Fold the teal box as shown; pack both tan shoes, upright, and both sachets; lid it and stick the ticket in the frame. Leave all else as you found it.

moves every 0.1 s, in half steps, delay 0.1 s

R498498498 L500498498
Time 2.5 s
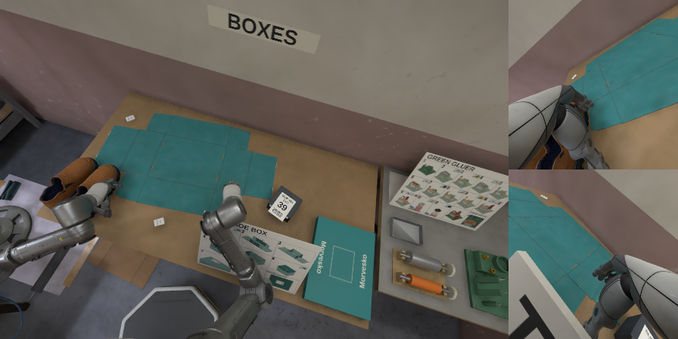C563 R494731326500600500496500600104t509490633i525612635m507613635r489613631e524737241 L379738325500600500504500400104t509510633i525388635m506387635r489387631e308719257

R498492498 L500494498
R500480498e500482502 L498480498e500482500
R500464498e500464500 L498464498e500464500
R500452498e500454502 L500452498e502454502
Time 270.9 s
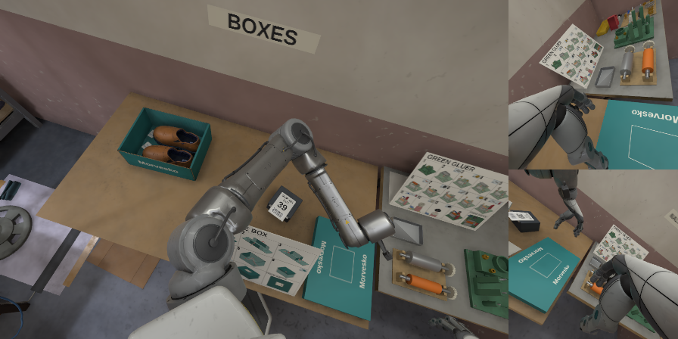C563 R646691216499600499536501593072t511507634i525595636m506595636r488596631e619622107 L620713295490599495413489453089t510501633i525396635m506396635r489396631e536640343

R496550542500536498500 L455514547503500494500
R491550537500538498500 L455514547503500494500
R486550532501538496500 L453514546503500494500
R478550522501538496500 L455516545503500494500
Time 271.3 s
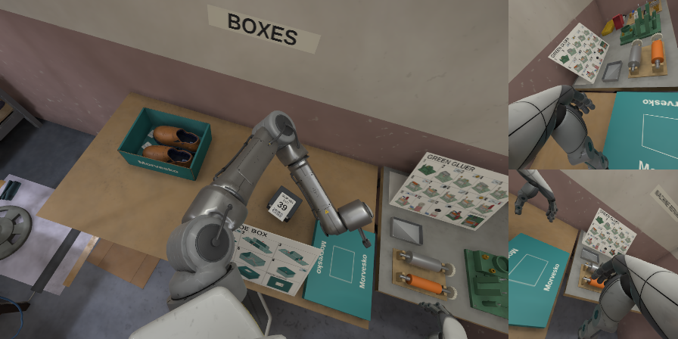C563 R646702224499600500560501580089t510498634i525603636m506603636r488604631e622639116 L611716305495600497412494453089t510501633i525396635m506396635r489396631e524641349

R467550512500538498500 L458522543503500494500
R455552502500536500500 L463534536501500494500e457516510
R448556495498534500500 L473546526501500496500e471524503
R455570492498526498500 L483556515e487532496
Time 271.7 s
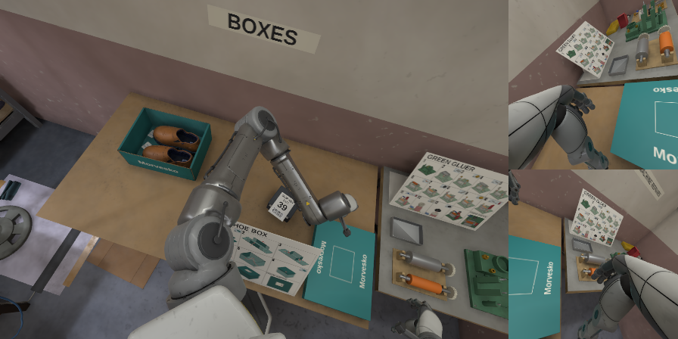C563 R640714228500600500580500560089t510498634i525603636m506603636r488604631e619656123 L603721314499600499412499453089t510501633i525396635m506396635r489396631e512643353

R469584492500516498500 L493562507e498538489
R485596495500508500500 L498562502e503540486
R492594497 L498558500e505538485
R496558499 L498534498
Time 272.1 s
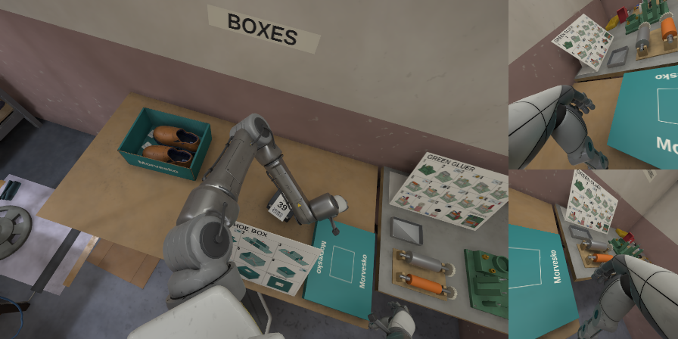C563 R633732226500600500588500548089t510498634i525603636m506603636r488604631e613670125 L601735317499600500412499453089t510501633i525396635m506396635r489396631e510651352

R496518499 L496510497
R498500498
hold
hold
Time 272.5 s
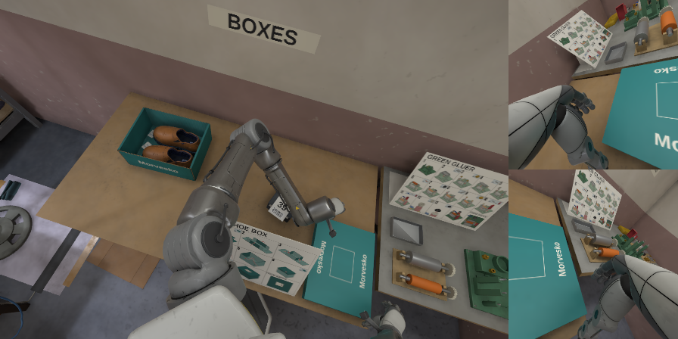C563 R632739226500600500588500548089t510498634i525603636m506603636r488604631e611674126 L600739316500600500412500453089t510501633i525396635m506396635r489396631e510654351

hold
R498496498
R497494495 L499494496
R495494495 L497492495
R496496497
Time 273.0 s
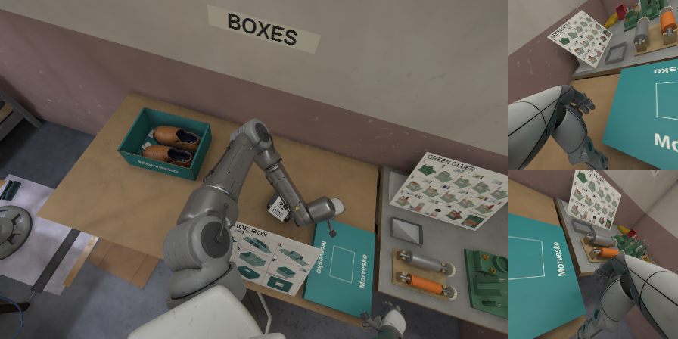C563 R633739226500600500588500548089t510498634i525603636m506603636r488604631e611674125 L601739316500600500412500453089t510501633i525396635m506396635r489396631e510654351

hold
hold
R498520498 L499520496
R497542495e491516506 L499540494
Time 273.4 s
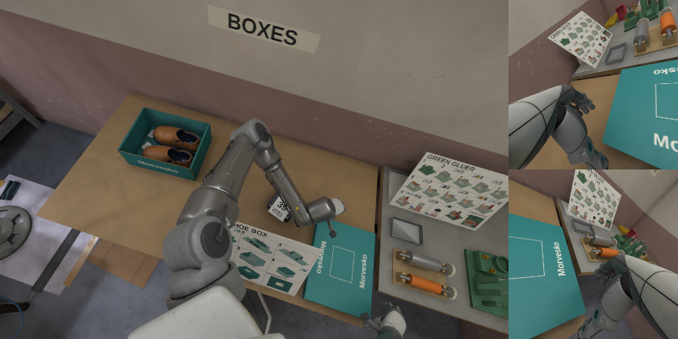C563 R632740226500600500588500548089t510498634i525603636m506603636r488604631e610674125 L600740316500600500412500453089t510501633i525396635m506396635r489396631e510655350

R497548495e489518506 L499546496
R499542496e488518508 L498544498
R498542498e488520508 L496542497
R498540500e488520510 L496542499
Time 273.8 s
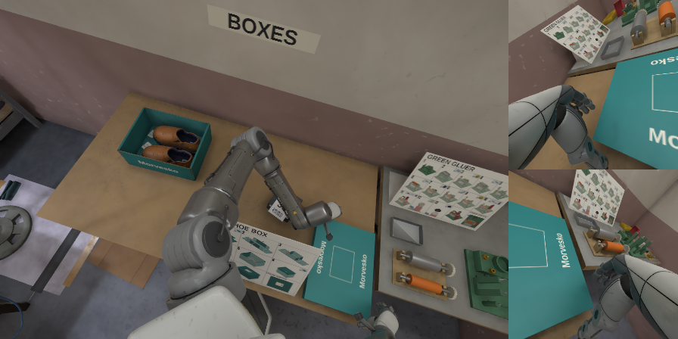C563 R632751225500600500588500548089t510498634i525603636m506603636r488604631e607678126 L600751315499600500412499453089t510501633i525396635m506396635r489396631e510661347

R498540498e488520510 L498540500
R498538498e488518510 L498538500
R498524500e493512507 L498522500
hold
